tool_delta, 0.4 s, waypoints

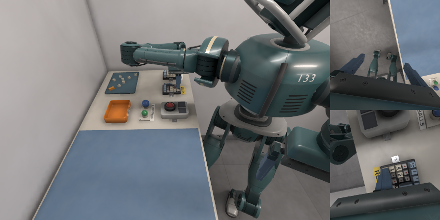R 60 540 800, -1 94 -34, -100 0 2, 0. L 230 311 124, 0 100 0, -87 0 50, 110. Base. Camera 586, -2 67 74, 100 3 0

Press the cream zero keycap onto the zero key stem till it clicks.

R501503496501500499512 L500501499500500500500 B500500500
